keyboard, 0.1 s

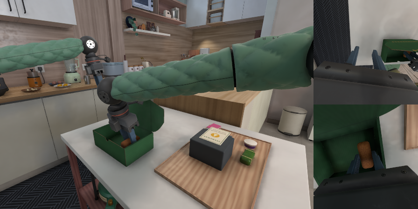R -107 301 490, 17 97 20, 77 0 -64, 35. L -295 151 758, 17 99 0, 61 -11 -78, 40. Base. Camera 364, 0 31 95, 100 1 0

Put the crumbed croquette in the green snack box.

R> d1 f8 w1 x1
